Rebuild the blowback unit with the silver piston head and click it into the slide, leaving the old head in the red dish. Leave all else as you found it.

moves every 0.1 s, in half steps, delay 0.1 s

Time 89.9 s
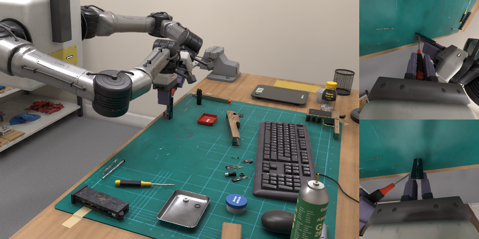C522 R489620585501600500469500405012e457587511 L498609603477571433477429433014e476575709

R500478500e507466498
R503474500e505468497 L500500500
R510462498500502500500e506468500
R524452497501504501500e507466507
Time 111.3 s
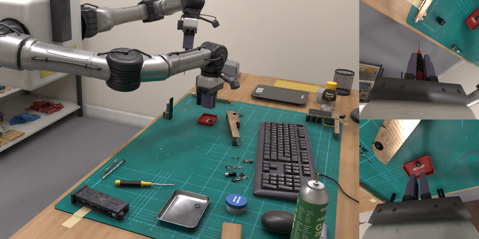C522 R527621580500600500447500415008e462576531 L507585647495599484502484401014e466561720

R501540499
R501530501
R501522501
R500520500
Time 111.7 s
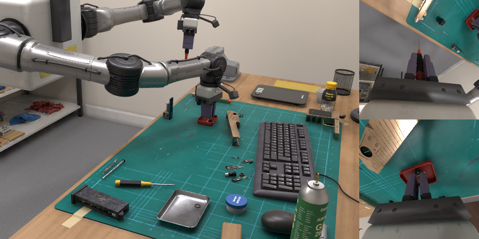C522 R527629580500600500447500415008e461580531 L507585647495599484502484401014e466561720

hold
R500506500
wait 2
R499502499500500500497
hold
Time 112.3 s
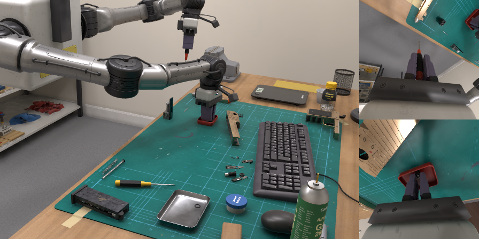C522 R527630580500600500447500415008e461581532 L507585647495599484502484401014e466561720

hold
hold
R500502500
hold
R500502500500500500497
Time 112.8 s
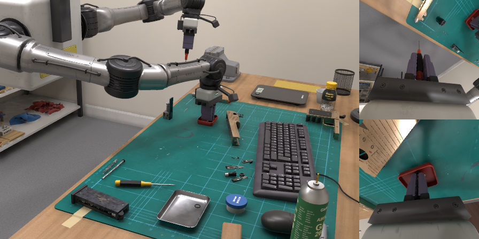C522 R527630580500600500447500415004e461581531 L507585647495599484502484401014e466561720

hold
hold
R500502500500500500505
hold
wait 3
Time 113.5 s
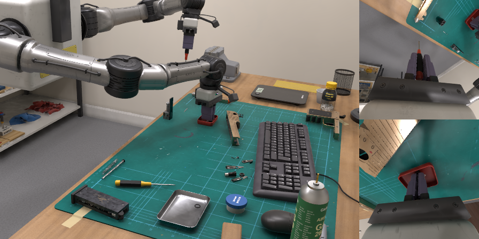C522 R527630580500600500447500415003e461581532 L507585647495599484502484401014e466561720

hold
hold
R500492500
R500480500
R500464500
